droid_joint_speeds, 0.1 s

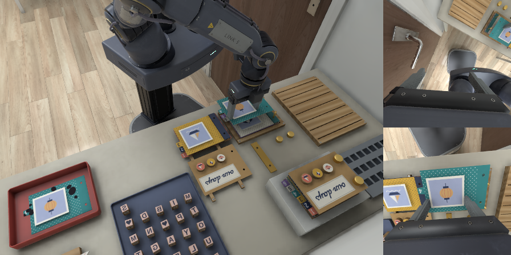R joints 6 47 30 105 -54 55 -102, 441 -95 73, 0 -1 -100, 35 94 -1, 83. L joints 3 -17 10 109 -17 90 7, 273 269 355, 0 0 -100, 0 -100 0, 110. Torso joints 501. Base. Camera 677 -570 668, -41 42 -81, 71 70 1

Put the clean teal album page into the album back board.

[-0.04, 0.15, -0.01, -0.29, 0.03, 0.11, -0.12, 0.34, 0.00, 0.00, 0.00, 0.00, 0.00, 0.00, 0.00, 0.00, 0.000, 0.000, 0.000, 0.00]
